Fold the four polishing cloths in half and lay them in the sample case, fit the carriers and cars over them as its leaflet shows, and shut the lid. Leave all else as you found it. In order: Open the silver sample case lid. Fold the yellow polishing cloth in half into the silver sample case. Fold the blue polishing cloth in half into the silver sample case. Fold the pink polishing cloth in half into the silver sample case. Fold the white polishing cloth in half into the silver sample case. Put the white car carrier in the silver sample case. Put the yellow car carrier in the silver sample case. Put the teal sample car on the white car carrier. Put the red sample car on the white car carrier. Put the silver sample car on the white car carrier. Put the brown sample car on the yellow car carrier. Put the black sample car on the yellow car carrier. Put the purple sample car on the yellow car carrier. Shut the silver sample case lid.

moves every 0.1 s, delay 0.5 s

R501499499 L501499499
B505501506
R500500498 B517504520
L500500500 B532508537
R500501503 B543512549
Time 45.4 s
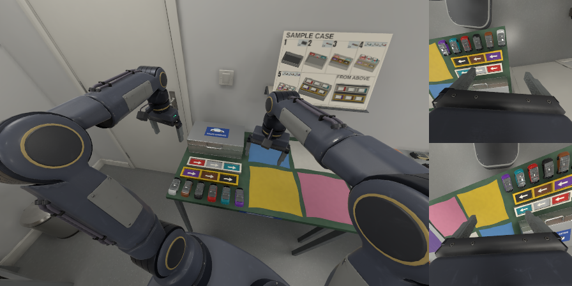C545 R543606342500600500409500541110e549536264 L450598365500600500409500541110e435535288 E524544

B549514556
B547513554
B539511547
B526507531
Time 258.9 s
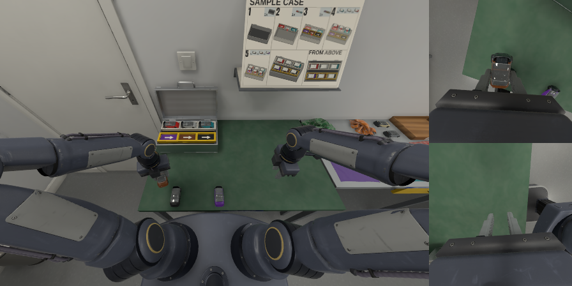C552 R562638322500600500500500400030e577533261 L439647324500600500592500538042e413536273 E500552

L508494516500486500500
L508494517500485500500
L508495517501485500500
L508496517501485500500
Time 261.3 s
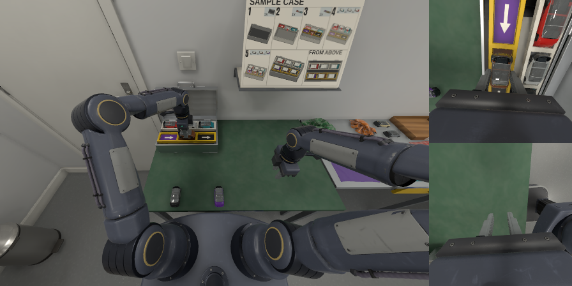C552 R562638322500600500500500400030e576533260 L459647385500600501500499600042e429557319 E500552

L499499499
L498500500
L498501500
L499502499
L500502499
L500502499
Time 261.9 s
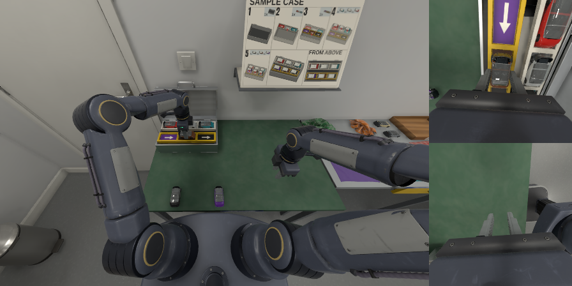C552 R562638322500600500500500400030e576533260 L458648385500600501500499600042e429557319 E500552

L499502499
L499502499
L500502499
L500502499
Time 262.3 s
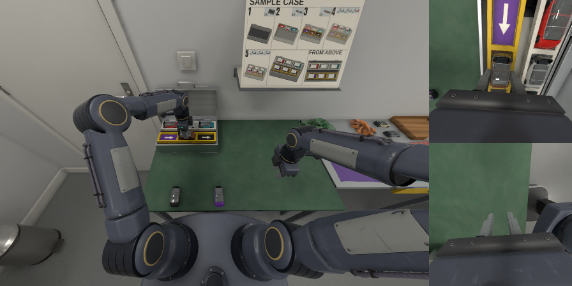C552 R562638322500600500500500400030e576533260 L458649385500600501500499600042e429558319 E500552

L500502499
L500502499
L500503499
L500502499
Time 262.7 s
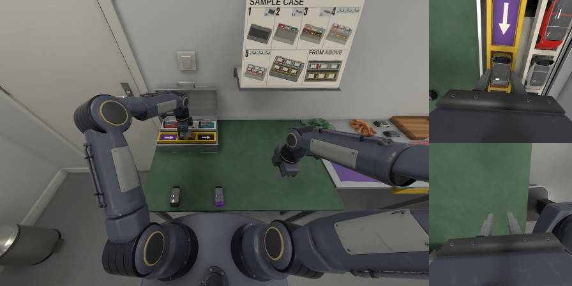C552 R562638322500600500500500400030e577533260 L458650385500600501500499600042e429558320 E500552

L499501499
hold
hold
L500500500500500500500
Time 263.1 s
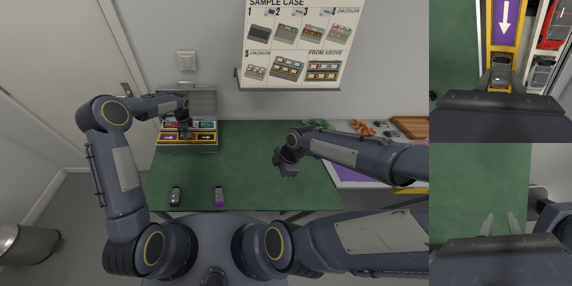C552 R562638322500600500500500400030e576533260 L458652385500600501500499600042e429559320 E500552

hold
L500500499
L500500499500500500512
hold
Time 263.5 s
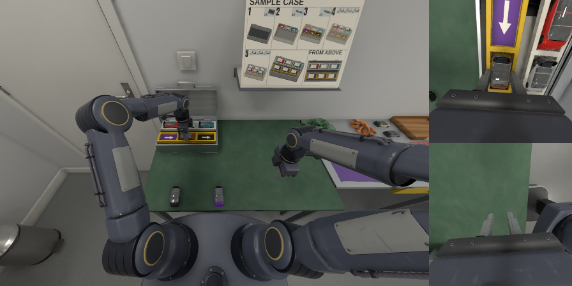C552 R562638322500600500500500400030e576533260 L458652385500600501500499600042e429559320 E500552

hold
hold
hold
hold
hold
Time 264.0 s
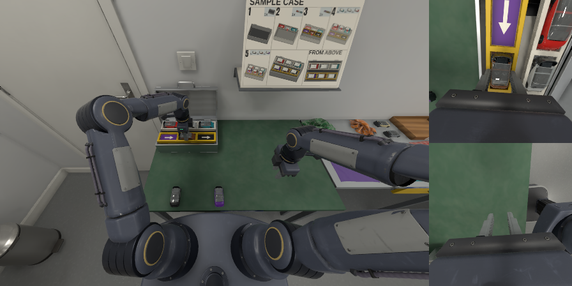C552 R562638322500600500500500400030e576533260 L458652385500600500500500600042e429559321 E500552

hold
L500492499
L500484497500500500503
L500478487500501500500
L500477476500502500500
L500484468500505500500
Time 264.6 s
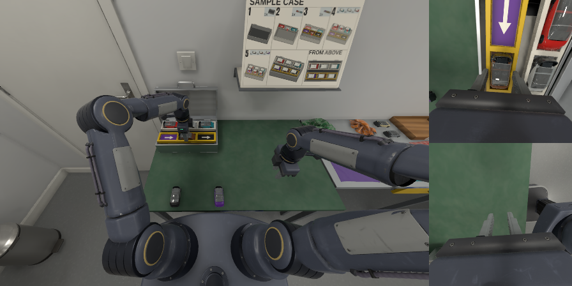C552 R562638322500600500500500400030e576533260 L458652385500600500500500600054e429559321 E500552

L500493465500510500503
L498498469500514500500
L497499476500516500500
L497500481499517500500
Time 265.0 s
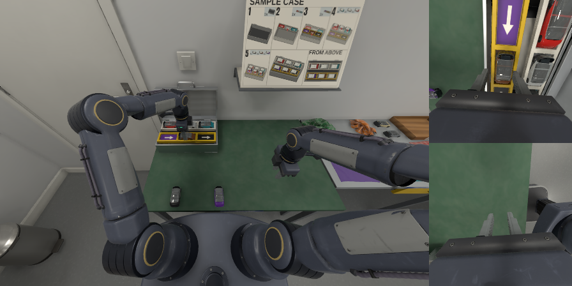C552 R562638322500600500500500400030e576533260 L458644380500600500501500600054e427553315 E500552

L496500483499518500500
L495501483500518500500
L495500483500518500500
L495501481500518500500
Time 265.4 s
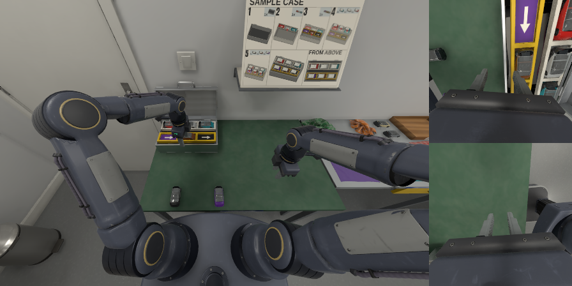C552 R562638322500600500500500400030e577533261 L457642367500600501521499598057e423547306 E500552

L496501478500518500500
L496502475500517500500
L497504474500517500500
L496506471500518500500
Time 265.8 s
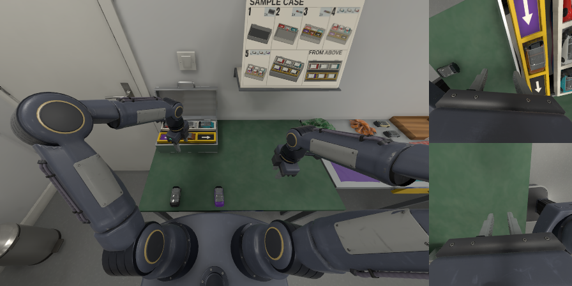C552 R562638322500600500500500400030e577533261 L455643360500600500547500588057e420545302 E500552

L496507469500518500500
L496508468499518500500
L496509468499517500500
L496510468500517500500
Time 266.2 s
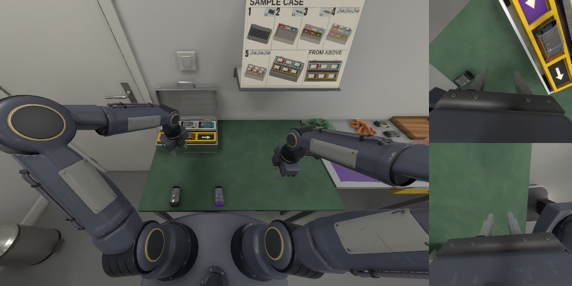C552 R562638322500600500500500400030e577533261 L454644350500600501569500573057e417543295 E500552

L497510468500518500500
L497511467500518500500
L497512467500517500500
L498515466500517500500
